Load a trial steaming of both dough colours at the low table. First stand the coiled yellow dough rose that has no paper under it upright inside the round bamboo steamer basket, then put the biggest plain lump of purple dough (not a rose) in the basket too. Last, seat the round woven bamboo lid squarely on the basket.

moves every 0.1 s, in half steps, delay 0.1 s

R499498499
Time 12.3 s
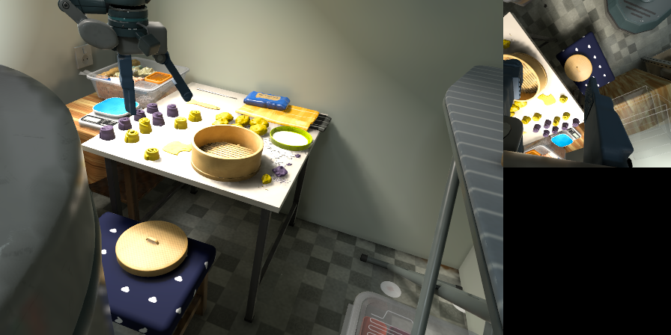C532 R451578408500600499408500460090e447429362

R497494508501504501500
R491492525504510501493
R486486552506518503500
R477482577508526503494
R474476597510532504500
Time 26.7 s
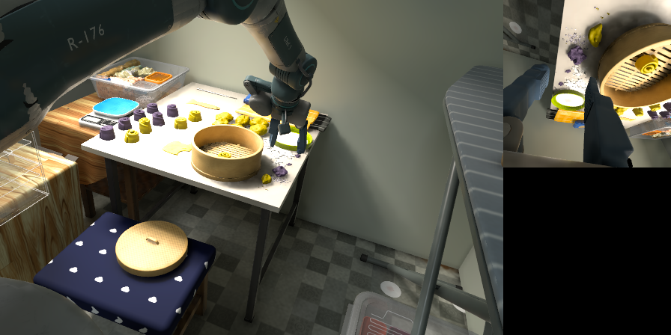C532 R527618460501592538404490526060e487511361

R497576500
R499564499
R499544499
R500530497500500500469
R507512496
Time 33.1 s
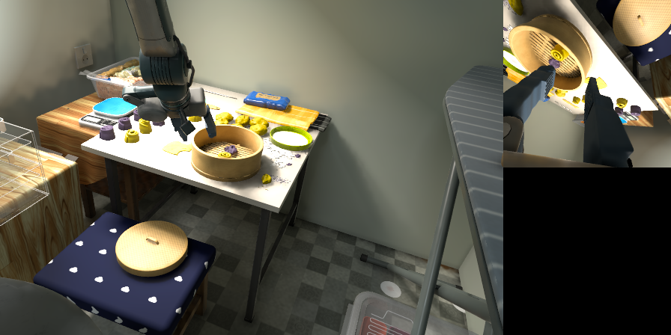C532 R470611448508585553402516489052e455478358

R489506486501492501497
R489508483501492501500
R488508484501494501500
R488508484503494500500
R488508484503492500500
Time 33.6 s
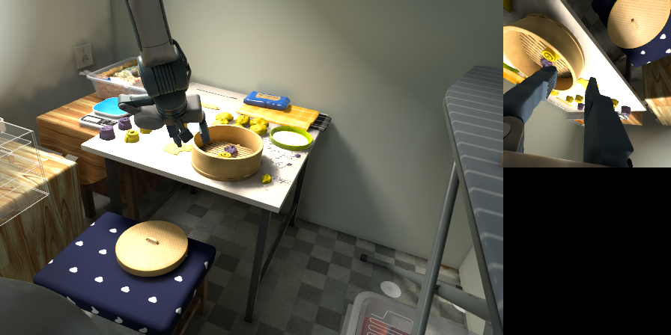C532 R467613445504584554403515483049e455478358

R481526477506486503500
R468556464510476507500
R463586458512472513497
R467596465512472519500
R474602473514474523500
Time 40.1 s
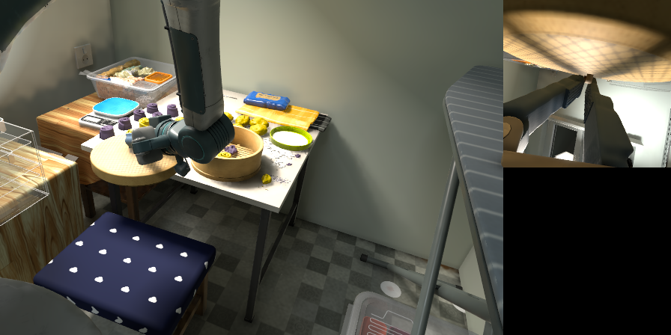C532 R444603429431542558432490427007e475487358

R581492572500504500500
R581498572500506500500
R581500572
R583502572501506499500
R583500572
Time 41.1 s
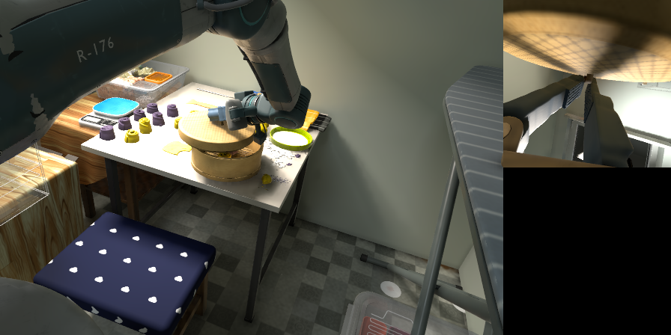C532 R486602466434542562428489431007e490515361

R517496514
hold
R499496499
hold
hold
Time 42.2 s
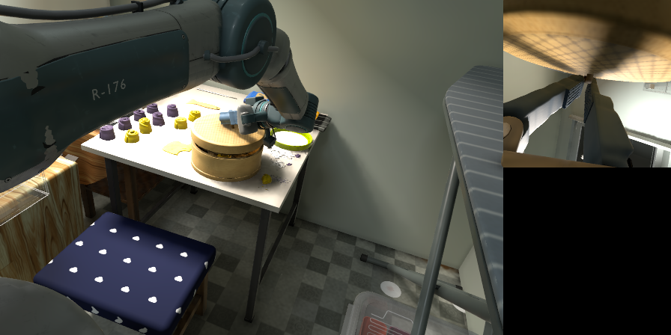C532 R491608472435542563427490432007e492528361

R500518497
hold
R499504496
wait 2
R497502497
R497498497497500500513
hold
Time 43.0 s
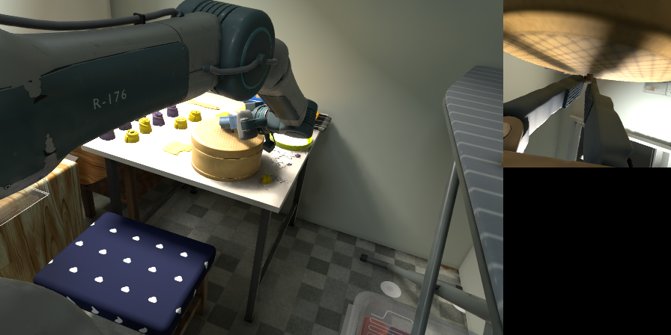C532 R491610472435541564427490432007e492532361

R497492494500500500514
R497480494
R500464492500500500509
R509442480
R522428468500500500513
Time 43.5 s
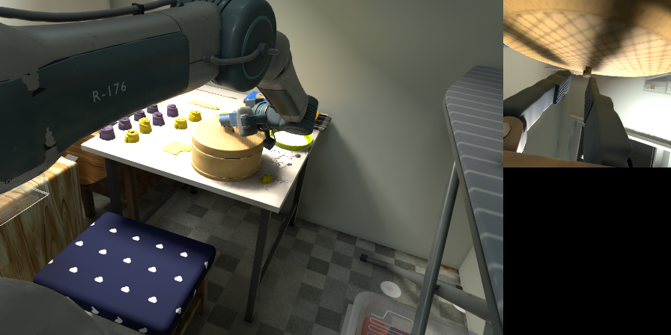C532 R491607471435541564427489432031e492527361

R538422455
R549426447499500499512
R551432446
R546438453500498500504
R535454464
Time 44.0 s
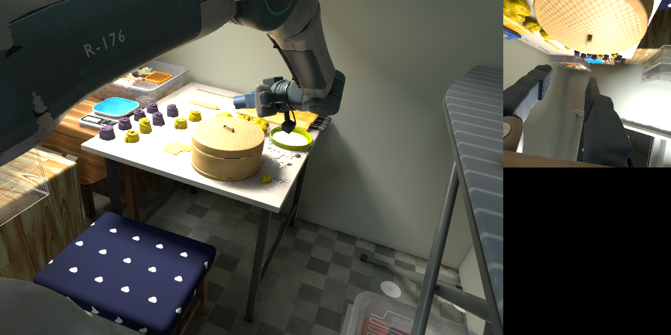C532 R501589460436542564427490433056e497508354

R522468476
R509484486500500500500
hold
hold
hold
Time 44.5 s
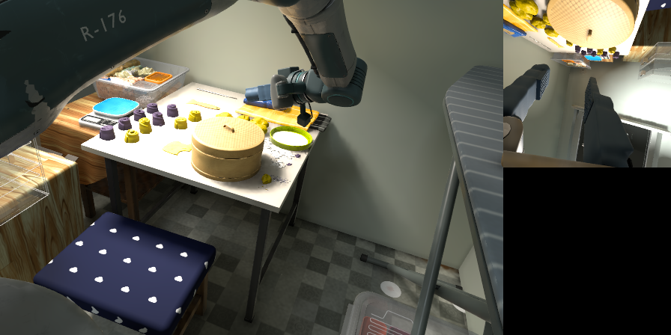C532 R506582455435542564427490433059e499502350

hold
hold
hold
hold
hold
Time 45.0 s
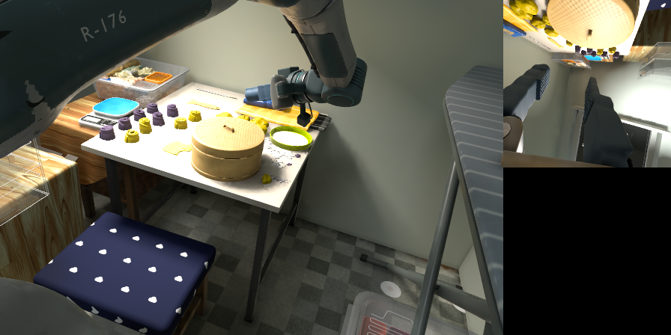C532 R506582455435542564427490432059e499502351

hold
hold
hold
hold
hold
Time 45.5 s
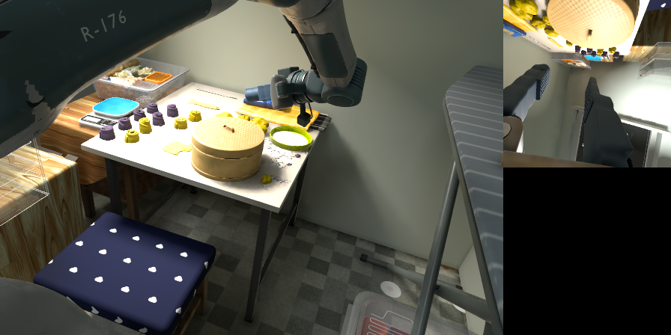C532 R506582455435542564427490432059e499502351

done
